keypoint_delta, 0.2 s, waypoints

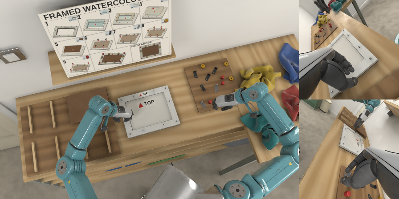R 324 1239 427, 0 100 0, -99 0 11, 7, tips 15 31 125, 15 62 125, 6 44 74. L -131 1273 383, -17 98 -5, -95 -18 -27, 16, tips 16 -31 123, 21 -60 124, 4 -64 124. Base. Camera 2159, 0 93 36, 100 0 0

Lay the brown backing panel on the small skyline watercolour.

Rt500500500i499500500m500500500 L473503491466487539474499507t499502501i500496501m500500501 B500500500
